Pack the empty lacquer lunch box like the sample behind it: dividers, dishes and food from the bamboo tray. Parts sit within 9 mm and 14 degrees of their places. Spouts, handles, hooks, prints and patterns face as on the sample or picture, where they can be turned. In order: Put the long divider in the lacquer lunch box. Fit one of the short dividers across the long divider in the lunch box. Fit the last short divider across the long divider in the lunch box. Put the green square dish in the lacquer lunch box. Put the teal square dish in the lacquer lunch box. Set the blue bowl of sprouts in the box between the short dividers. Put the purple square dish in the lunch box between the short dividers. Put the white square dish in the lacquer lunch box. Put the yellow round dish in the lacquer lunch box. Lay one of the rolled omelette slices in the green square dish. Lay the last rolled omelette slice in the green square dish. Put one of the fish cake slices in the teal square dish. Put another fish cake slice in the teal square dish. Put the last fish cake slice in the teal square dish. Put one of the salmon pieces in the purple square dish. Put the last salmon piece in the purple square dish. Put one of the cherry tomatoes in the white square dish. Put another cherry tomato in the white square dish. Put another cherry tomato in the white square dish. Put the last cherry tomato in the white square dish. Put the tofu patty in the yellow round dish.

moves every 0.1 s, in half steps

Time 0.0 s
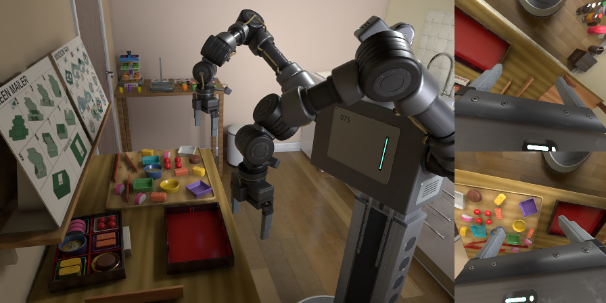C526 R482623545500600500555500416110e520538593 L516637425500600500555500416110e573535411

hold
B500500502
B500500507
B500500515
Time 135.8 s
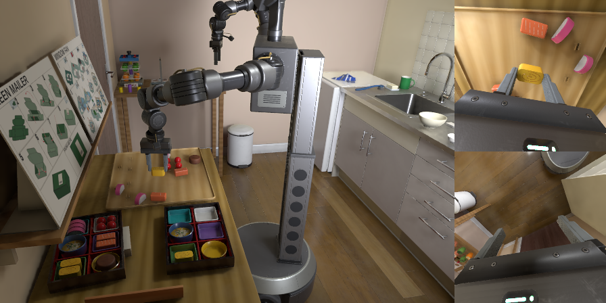C526 R487606768500600500489500401110e547521780 L436668547500600501400500499051e471574508

L542500389498494500500
L540500391500492500500
L542502389500492498500
L542500389500494500500
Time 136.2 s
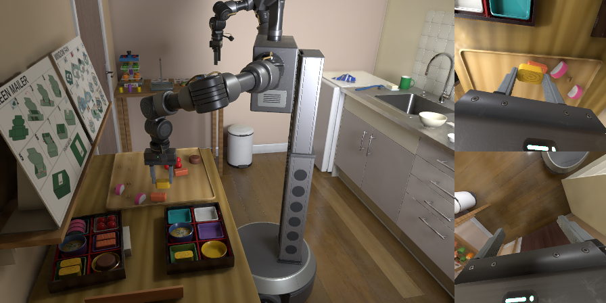C526 R487606768500600500489500401110e547521780 L443668527500600500400500494051e488574495

L542502391500494500500
L542502389498492500500
L542502389498492500500
L540502389498494500500
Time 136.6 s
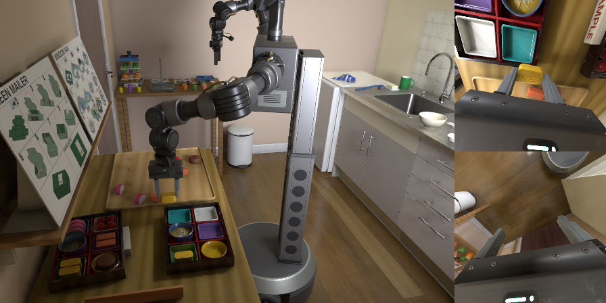C526 R487606768500600500489500401110e547521780 L452669502500600500401500489051e504576487

L542502389500494500500
L542504389500494500500
L542504389498492500500
L542504389498492500500
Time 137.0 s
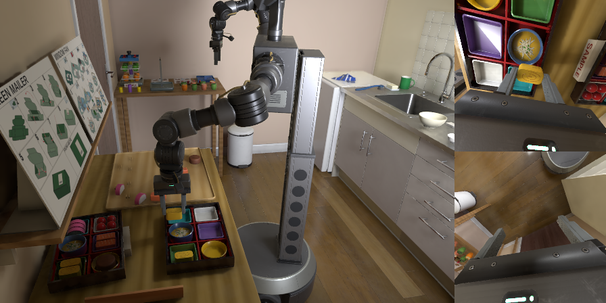C526 R487606768500600500489500401110e547521780 L461669479500600500401500484051e516578483

L540504391
L537504399500496500500
L534504407
L525502430498498500500
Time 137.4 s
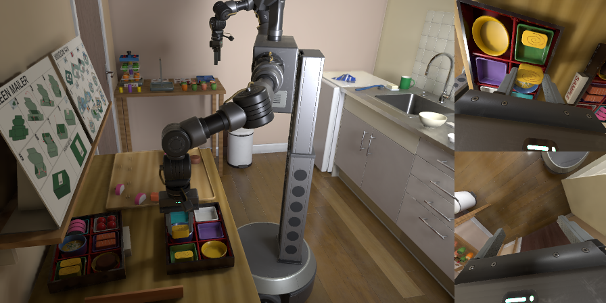C526 R487606768500600500489500401110e547521780 L468670459500600501402500482051e519579482

L519502453
L508500477
hold
hold
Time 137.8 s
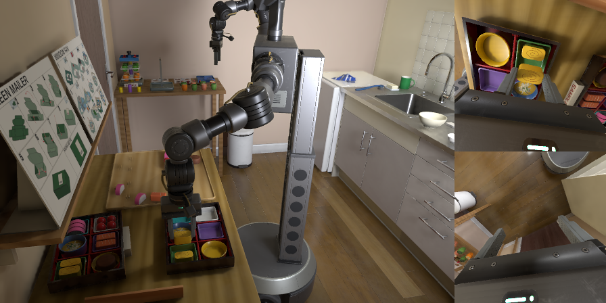C526 R487606768500600500489500401110e547521780 L470671455500600500402500482051e519579482

hold
hold
L500516500
L500532502
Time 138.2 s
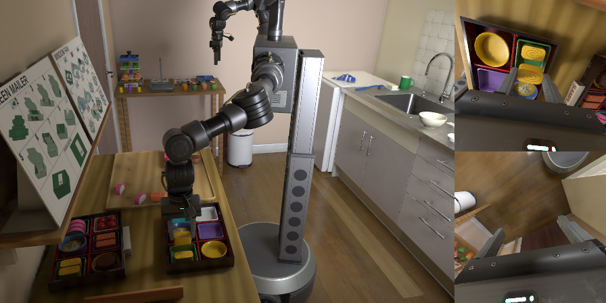C526 R487606768500600500489500401110e546521780 L470673455500600500402500482051e519579482

L500542502
L498540500
L500536500
L502528500
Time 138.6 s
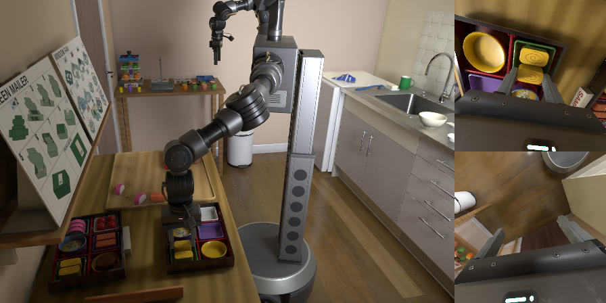C526 R487606768500600500489500401110e547521780 L470681455500600500402500482051e516581483

L500516500
L500510500
L500506500
L500502500500500500510
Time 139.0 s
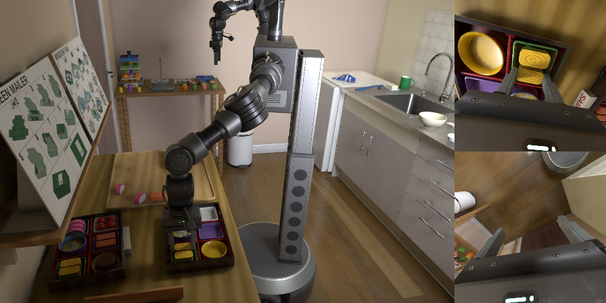C526 R487606768500600500489500401110e547521780 L470683455500600500402500482051e515581483

L500500500500500500504
hold
L500500500500500500497
hold
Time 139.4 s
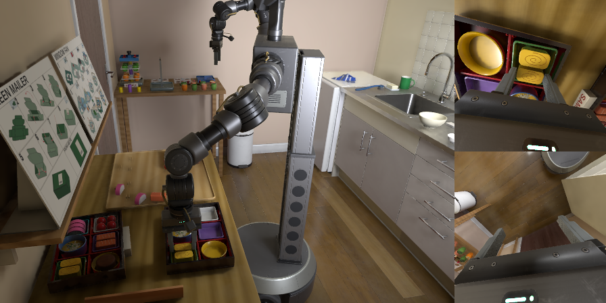C526 R487606768500600500489500401110e547521780 L469683455500600500402500482055e514581483

hold
L500500500500500500497
hold
hold
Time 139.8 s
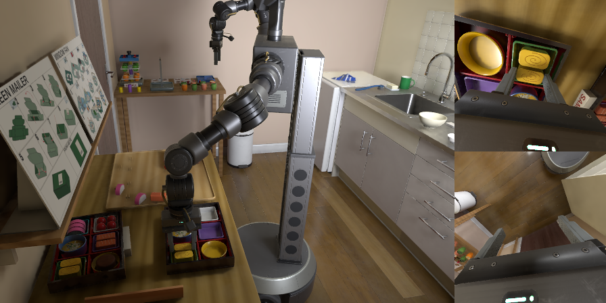C526 R487606768500600500489500401110e547521780 L469683455500600500402500482055e514581483

hold
L498476504
L493452513
L469448538500502502500
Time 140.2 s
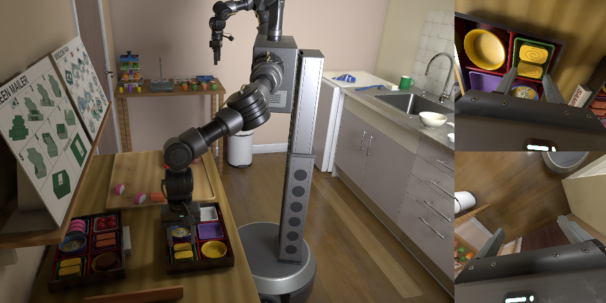C526 R487606767500600500489500401110e546521780 L468677456500600500402500482055e516580483

L445460568500504502500
L428476587498506502500
L420488594498508504474
L419496596500508504500
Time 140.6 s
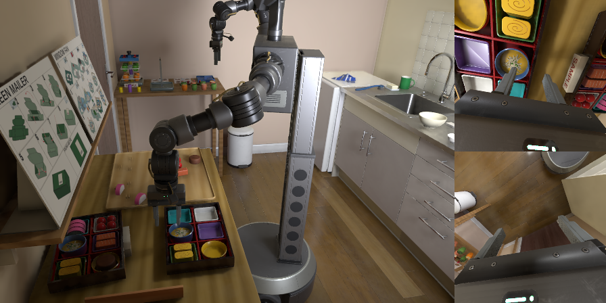C526 R487606768500600500489500401110e547521780 L454672474497600499401497486055e512579484

L422498594500508506500
L424500594500510506500e441492520
L422500594500510506500
L420498594500510506500
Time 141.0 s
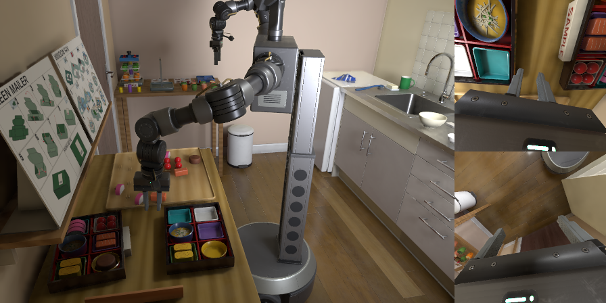C526 R487606768500600500489500401110e546521780 L439672493493600499401493492029e500578488

L423500596500508506500
L423502596500508506500
L422502594500508506500
L422502592500510506500
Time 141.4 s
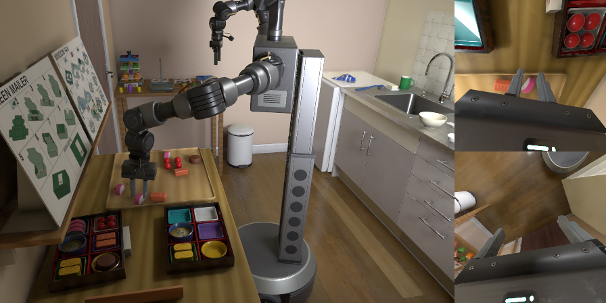C526 R487606768500600500489500401110e547521780 L423673512489599500401489498029e486579496

L424502594500510506500e426496555
L422504594500510506500e426500561
L422502594500508506500e428506565
L428504587500506504500e437508569
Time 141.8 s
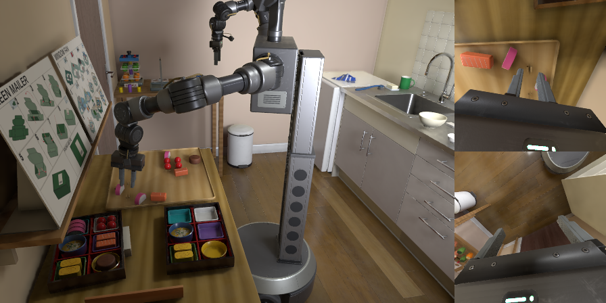C526 R487607768500600500489500401110e547521780 L408673531486599501401486505029e471579509

L437502577500506504500
L452504560
L469502540
L483500519
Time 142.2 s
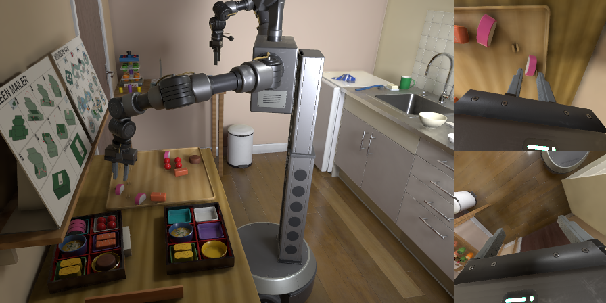C526 R487606768500600500489500401110e547521780 L399674542485599501401485507029e462580520

hold
hold
hold
hold
hold
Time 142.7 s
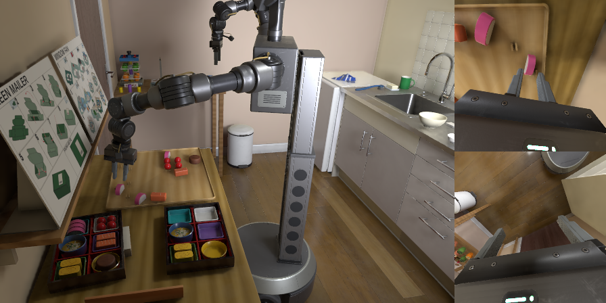C526 R487606768500600500489500401110e547521780 L399674542485599501401485507029e461581521

L494520500500504500500
L490540501500506500500
L492548501
L494538500500502500500
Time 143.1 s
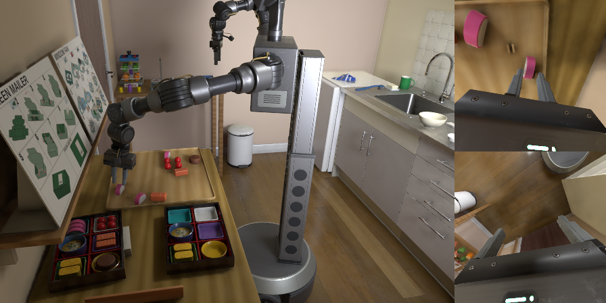C526 R487606768500600500489500401110e547521780 L397680543485599502402485509029e460584523

L498526500
L500514502
hold
hold
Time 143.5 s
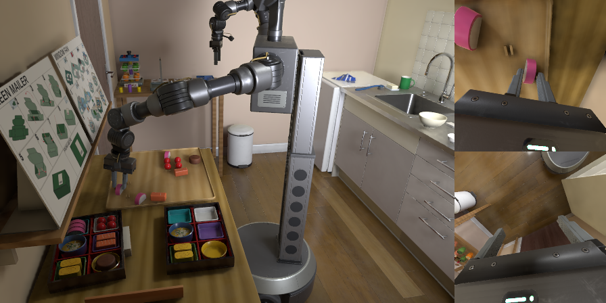C526 R487606768500600500489500401110e547521780 L397684543485599502402485510029e459587525

hold
L500500498500500500497
L500500498500500500496
hold
hold
